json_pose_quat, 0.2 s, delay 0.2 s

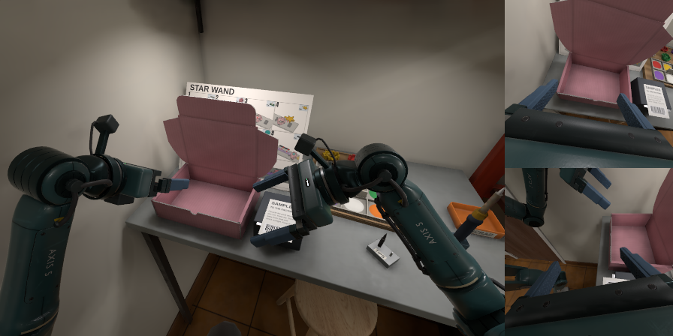R 393 -52 1007, 17 81 -56, 99 -14 9, 110. L 503 149 1012, 70 -32 -64, -42 -91 0, 110. Base. Head -6 38. Camera 115 -9 1327, 78 -8 -62, -11 -99 0
{"right": {"position": [0.393, -0.052, 1.007], "rotation": [0.276, -0.652, -0.594, -0.382], "gripper": 0.110}, "left": {"position": [0.503, 0.149, 1.012], "rotation": [0.091, 0.885, -0.193, 0.414], "gripper": 0.110}, "base": [0.000, 0.000, 0.000], "head": [-0.106, 0.663]}

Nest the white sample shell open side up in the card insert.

{"right": {"position": [0.411, -0.049, 1.001], "rotation": [0.273, -0.670, -0.536, -0.434], "gripper": 0.106}, "left": {"position": [0.511, 0.154, 1.005], "gripper": 0.101}}
